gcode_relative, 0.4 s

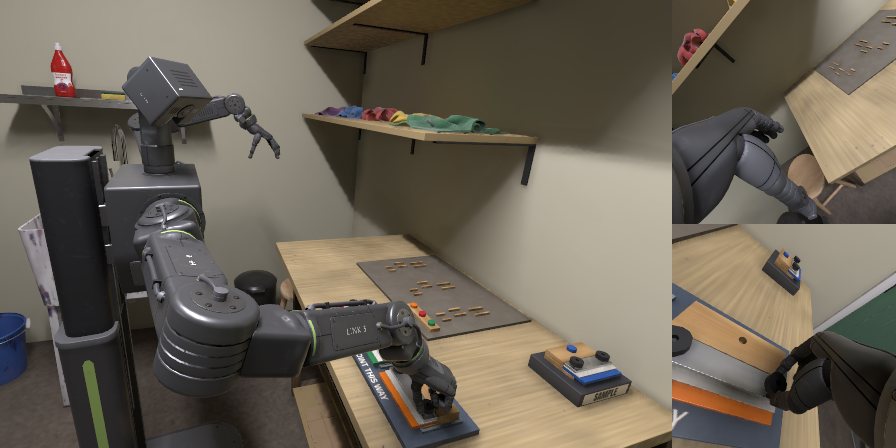R 477 -474 57, 0 -1 -100, 94 -34 0, 10, tips 8 23 105, 16 53 106, 6 37 61, -8 34 54, -18 33 49. L 378 448 373, 0 0 -100, -100 0 0, 81, tips 13 10 103, 18 -89 104, 3 -90 105, -11 -90 102, -24 -88 86. Base. Camera 95 -868 559, 39 87 -31, 92 -39 6

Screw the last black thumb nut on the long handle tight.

T1 G91 G1 X-0.1 Y-0.3 Z-0.1 A0.0 B0.0 C0.0 S16.4
T1 M100 (thumb) -2.9 -20.1 4.2
T1 M100 (index) -3.4 19.2 4.8
